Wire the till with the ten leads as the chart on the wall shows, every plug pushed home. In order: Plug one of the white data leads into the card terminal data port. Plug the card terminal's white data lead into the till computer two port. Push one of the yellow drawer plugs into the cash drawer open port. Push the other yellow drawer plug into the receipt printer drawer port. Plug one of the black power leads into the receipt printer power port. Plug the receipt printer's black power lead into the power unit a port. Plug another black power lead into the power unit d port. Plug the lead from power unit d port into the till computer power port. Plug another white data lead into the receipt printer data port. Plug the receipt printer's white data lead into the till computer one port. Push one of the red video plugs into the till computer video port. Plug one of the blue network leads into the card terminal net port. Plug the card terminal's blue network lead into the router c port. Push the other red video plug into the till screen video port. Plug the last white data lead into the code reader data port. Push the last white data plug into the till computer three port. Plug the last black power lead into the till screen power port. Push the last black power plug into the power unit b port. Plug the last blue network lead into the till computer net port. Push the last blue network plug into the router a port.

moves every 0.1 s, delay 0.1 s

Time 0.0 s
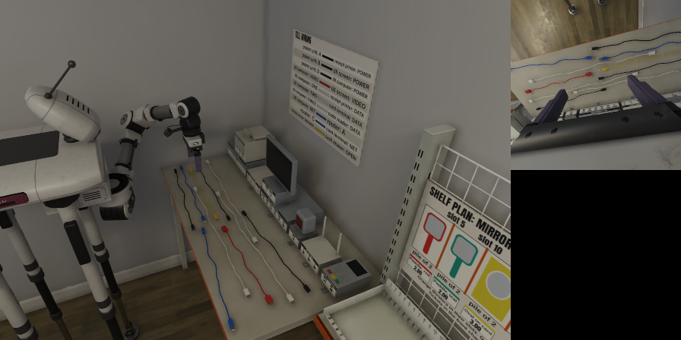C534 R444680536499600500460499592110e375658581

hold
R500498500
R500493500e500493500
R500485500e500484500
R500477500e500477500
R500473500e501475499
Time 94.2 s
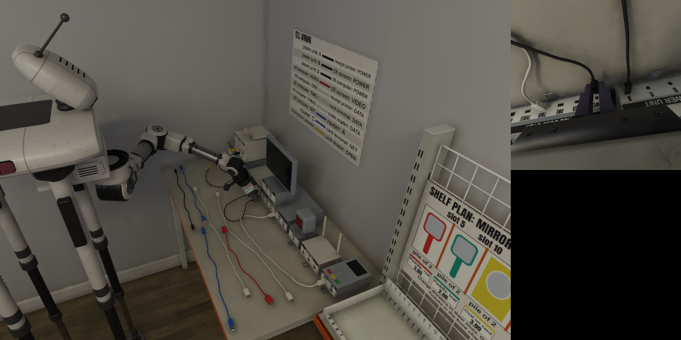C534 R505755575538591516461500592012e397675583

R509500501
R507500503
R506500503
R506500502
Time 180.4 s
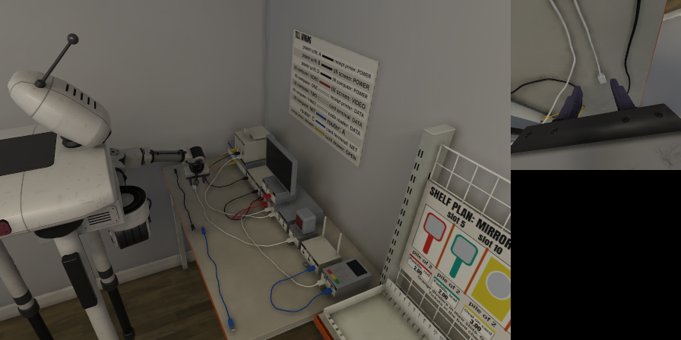C534 R431748601487591540406501467052e370670523

R492507508501496500500
R496504503
hold
hold
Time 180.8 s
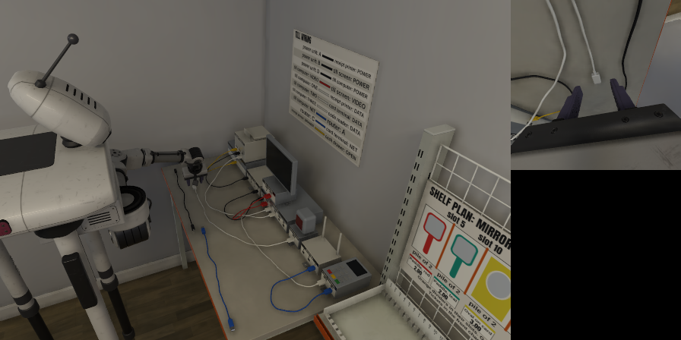C534 R429750603485591540407501463052e370671524

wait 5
R501500500
hold
hold
hold
R498507504499500500474
R497514508499499500500
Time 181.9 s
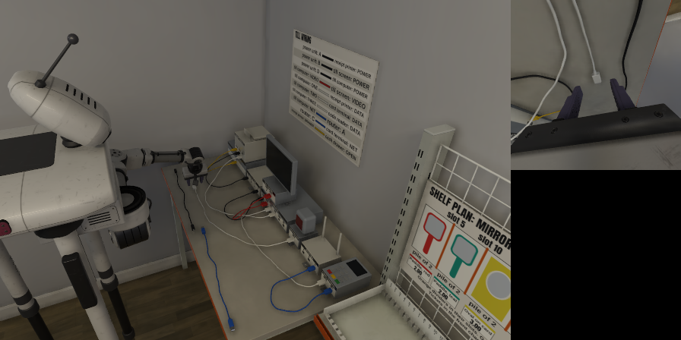C534 R429750603485591540407501463052e371671524

R497518509
R497517508
R498515506
R498512505
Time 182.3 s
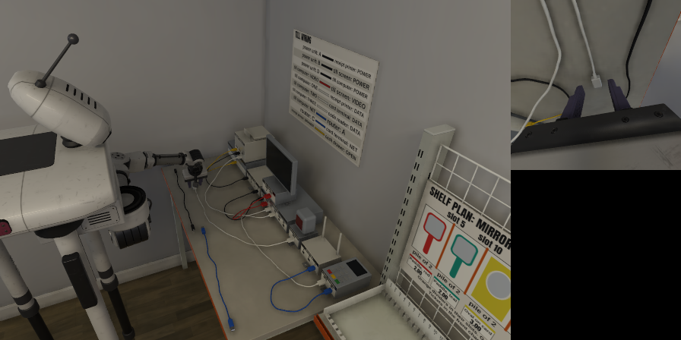C534 R428757607485591539407501463029e373676525

R499508504
R499505503
hold
R499501500
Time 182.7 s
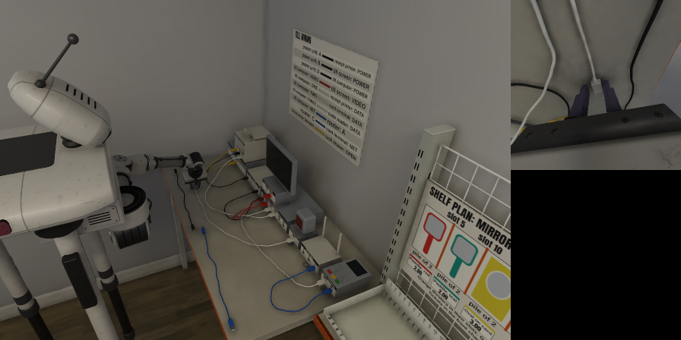C534 R428760608485591539407501463026e374678525

hold
R499500500500500501474
hold
hold
